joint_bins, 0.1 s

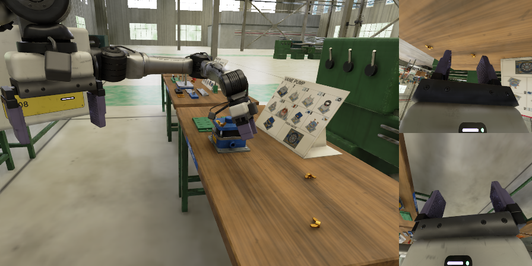R joints 105 26 -88 94 -76 98 -110, 519 -77 1131, 0 0 -100, 0 -100 0, 94. L joints 73 82 -77 113 68 -69 -121, 488 474 969, 42 9 -91, -38 92 -9, 54. Torso joints 304. Camera 911 -175 1256, -66 66 -36, 70 72 2

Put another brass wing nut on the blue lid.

127 128 128 129 127 127 128 255 125 116 129 119 113 134 132 147 130
